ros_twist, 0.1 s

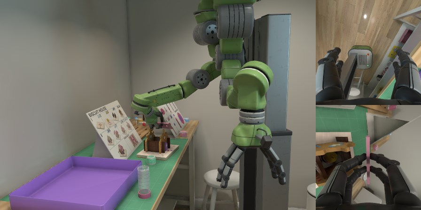R 328 -311 159, -35 -74 -57, -25 -52 82, 1, tips 18 -9 146, 18 8 146, -18 8 146, -18 -9 146. L 132 493 189, 0 0 -100, 100 1 0, 126, tips 18 74 147, 18 -74 147, -18 -74 147, -18 74 147. Base. Camera 392 1134 496, -4 -99 -16, -100 5 -3

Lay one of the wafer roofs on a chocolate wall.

right_twist: {linear: {x: 0.000, y: 0.003, z: -0.023}, angular: {x: 0.00, y: 0.00, z: 0.00}}
right_gripper: {position: 0.000}
right_thumb: {thumb_x: 0.000, thumb_y: 0.000, thumb_z: 0.000}
right_index: {index_x: 0.000, index_y: 0.000, index_z: 0.000}
right_middle: {middle_x: 0.000, middle_y: 0.000, middle_z: 0.000}
right_ring: {ring_x: 0.000, ring_y: 0.000, ring_z: 0.000}
left_twist: {linear: {x: 0.000, y: 0.000, z: 0.000}, angular: {x: 0.00, y: 0.00, z: 0.00}}
left_gripper: {position: 0.126}
left_thumb: {thumb_x: 0.000, thumb_y: 0.000, thumb_z: 0.000}
left_index: {index_x: 0.000, index_y: 0.000, index_z: 0.000}
left_middle: {middle_x: 0.000, middle_y: 0.000, middle_z: 0.000}
left_ring: {ring_x: 0.000, ring_y: 0.000, ring_z: 0.000}
cmd_vel: {linear: {x: 0.000, y: 0.000}, angular: {z: 0.00}}
